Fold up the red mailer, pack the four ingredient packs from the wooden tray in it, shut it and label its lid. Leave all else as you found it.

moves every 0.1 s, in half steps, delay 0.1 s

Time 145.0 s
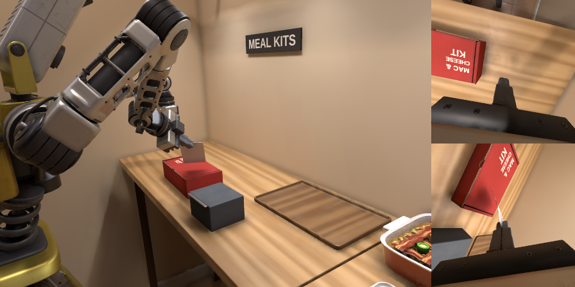C516 R477572485549561562498430571000e477489405 L448582554500600500452500588000e378537542

R497504555501462501500e545552482
R498504554500464500500e541554487
R495504554500464500500e527542495
R495504551500464500500e517530503
R495504545500468500500e513524507
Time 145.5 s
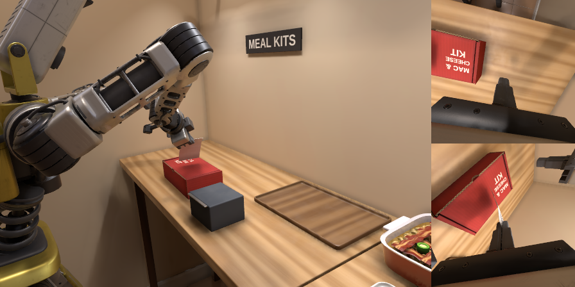C516 R476573500524561575474430566000e487501402 L448582554500600500452500588000e378537542

R498500528500482500500
hold
hold
R501500499501500501500
hold
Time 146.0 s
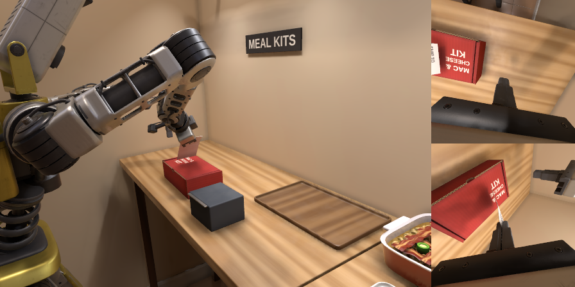C516 R475573505515562577466430563000e489504403 L448582554500600500452500588000e378537542

hold
hold
R499520501
R499538501
R505538489e520544494
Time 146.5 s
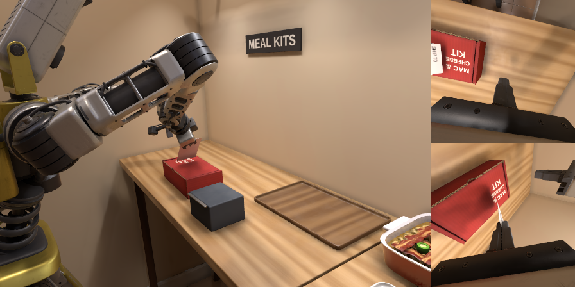C516 R475576505514561578467429562000e490506403 L448582554500600500452500588000e378537542

R512532476e526548473 L504500493
R514532471e528554466 L522506460
R514536474e522554471 L543512424
R514540480e517546477 L551516407
R510540484e515550479 L549514406
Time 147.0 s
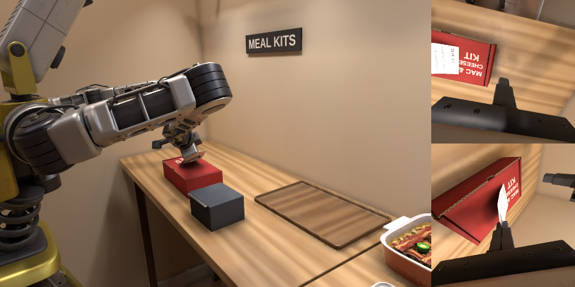C516 R479587499515561578467429562000e497522397 L456584541500600500452500588000e384538540

R504538490e512552484 L549516406
R504532493e507538490 L551516407
R503520497e503520497 L549520409e557504469
Re501508499 L545526416
L536536434
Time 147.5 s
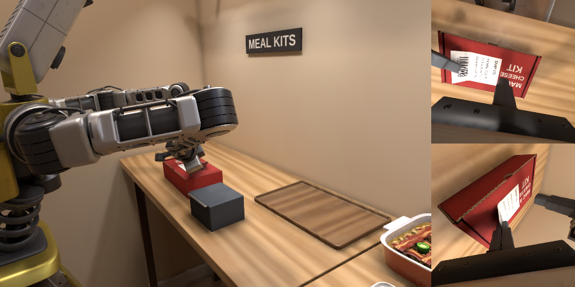C516 R480594497515561578467429562000e498530395 L468589518500600500452500588000e397539535

L523548456
L511546480500500500500
R500500500500500500514 L503534494
L500518500
L499510501
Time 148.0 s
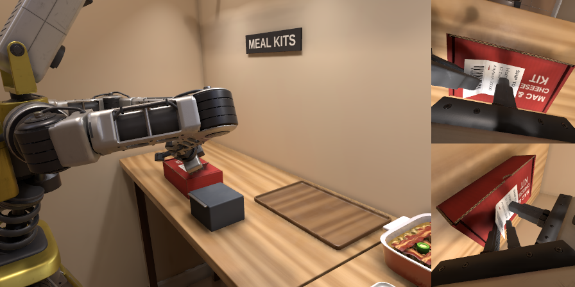C516 R479594497515561578467429562014e498531395 L473599510500600500452500588000e403544530

hold
R501498499
R498494493
R497490489
R497484480
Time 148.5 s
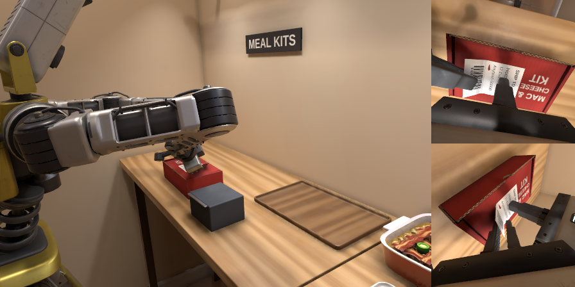C516 R479593496515561578467429562014e498530394 L473599510501600500452500588000e403544530

R500480472500500500492
R521482467
R540494467500500500495e503500448
R539520480e504522465
R527544495e504540487
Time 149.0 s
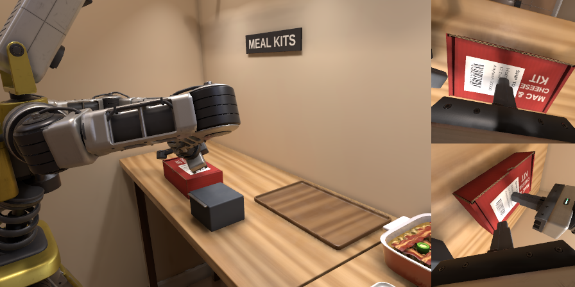C516 R484590488515561578467429562000e499528384 L473599510501600500452500588000e403544530

R513546501e503546497
R504536501e503542494
R501522499e499528496
Re500512500
hold
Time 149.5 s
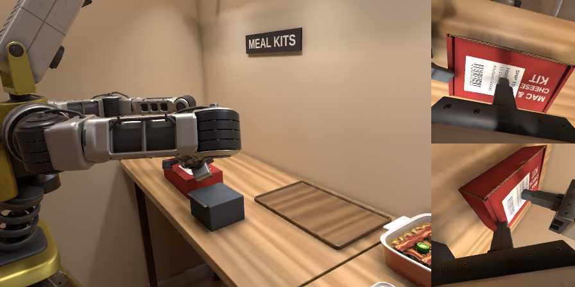C516 R486596488515560579466428561000e500537381 L473599510501600500452500588000e403544530

hold
hold
L503508494499500501511
L508508486499500501538
L511508480
L506510491500500503535
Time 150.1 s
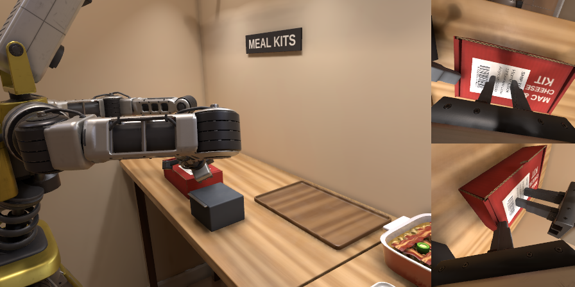C516 R486596488515559579466428560000e500538381 L474599506501600500453501588038e405544529

L507508490
R501520499 L510508484499500501527
L505508489499500501500
hold
L499508504
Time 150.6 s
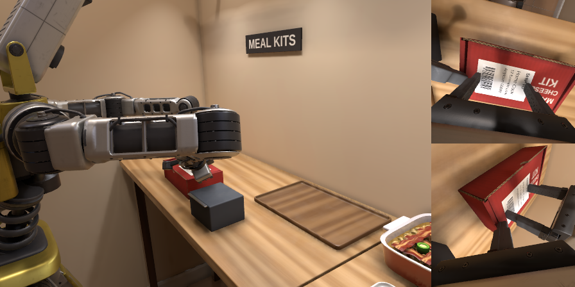C516 R487597488515560579466428561000e500538381 L475599504501600500452500588093e407544527

hold
hold
R501496499 L499492504
R503476497 L497472509
R504446490496500499500 L492448517
R508430477497500497518 L482440530
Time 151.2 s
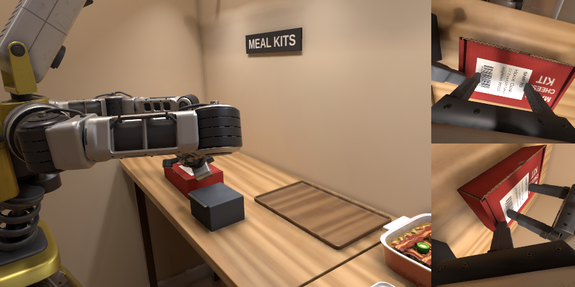C516 R487595488515561578467429562000e500535381 L475596505500600500452500588093e407543527

R516436457497500497500 L467454557e461472532
R523450442494500497537 L458470581
R520462444494500497500 L452478590
R516472457496500499522e485466455 L451478591
R509488476 L449482593
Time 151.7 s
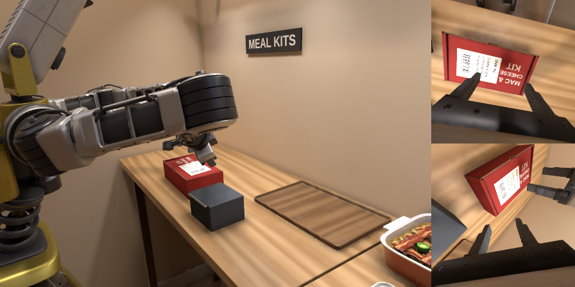C516 R491579476517563576465432565052e497521368 L466585522500600500452500588093e395538535

R504496493 L451482591
L455484587
L459484577
L466488561
L475492546
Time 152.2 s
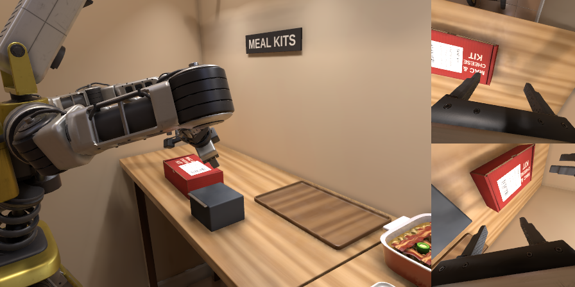C516 R493578473516564575465433565070e495519365 L453580546500600500452501588093e382536541

L486496526
hold
hold
hold
L500500500
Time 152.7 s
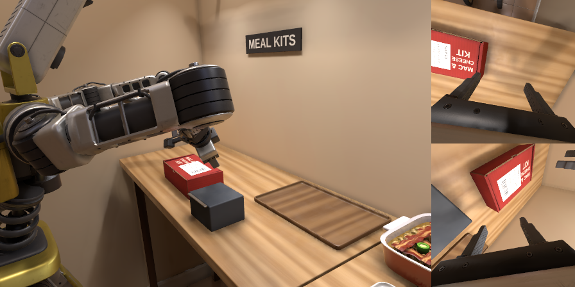C516 R493578473517564575465433565070e496519365 L450579552500600500452500588093e379536542

hold
hold
hold
hold
hold
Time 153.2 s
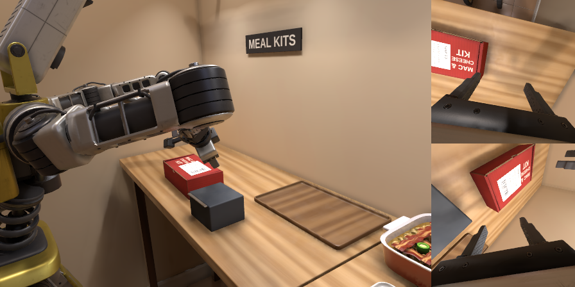C516 R493578473516564575465433565070e496519365 L450578552500600500452500588093e379536542

done
